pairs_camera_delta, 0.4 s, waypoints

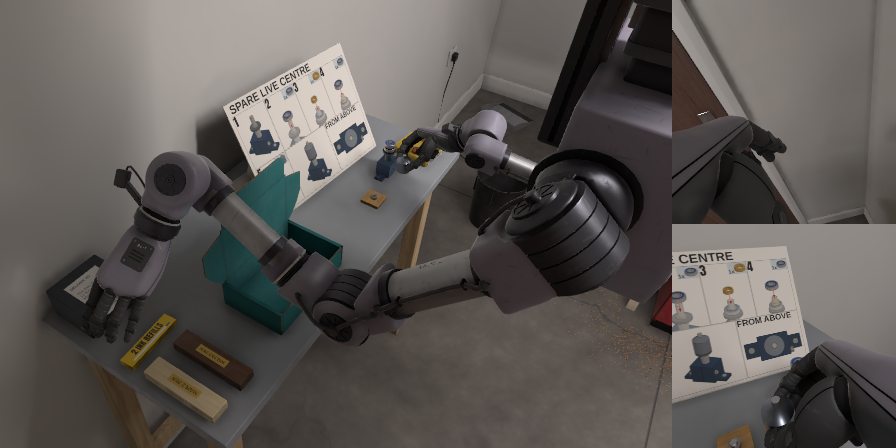R 171 -152 1379, -63 66 40, -28 -68 68, 27, tips 14 27 124, 22 69 125, 5 68 125, -12 41 57, -27 39 52. L -334 113 857, -32 60 73, 35 -64 68, 96, tips 15 12 123, 26 -105 124, 5 -106 125, -16 -106 122, -40 -102 103. Base. Camera 945, 5 -72 -69

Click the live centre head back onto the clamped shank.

R: position x=-20 y=-76 z=+35 rotation rx=+0.0 ry=-0.1 rz=+0.0 grip=-15 thumb thumb_x=+5 thumb_y=+37 thumb_z=-17 index index_x=-2 index_y=-21 index_z=-7 middle middle_x=+0 middle_y=-19 middle_z=-8 ring ring_x=+0 ring_y=+1 ring_z=-1 little little_x=+0 little_y=+1 little_z=-1 | L: position x=+0 y=+0 z=+0
